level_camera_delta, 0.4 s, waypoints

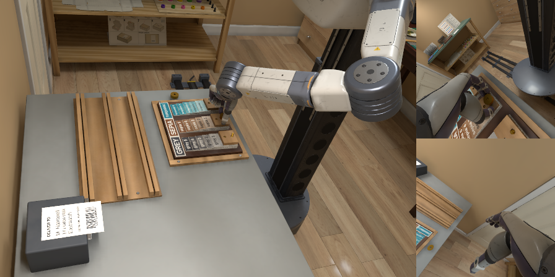R -46 372 1085, 0 100 0, -95 0 -30, 96, tips 15 -12 123, 21 106 124, 4 106 125, -13 107 122, -28 104 102. L 166 685 867, 1 100 0, -1 0 -100, 32, tips 15 -23 124, 24 -70 125, 7 -70 125, -10 -40 64, -22 -40 57. Camera 731, 11 67 74, 99 -17 0

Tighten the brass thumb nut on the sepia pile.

R500500501 L501500501500425499499t500500500i500501500m500500500r500500502l501500503
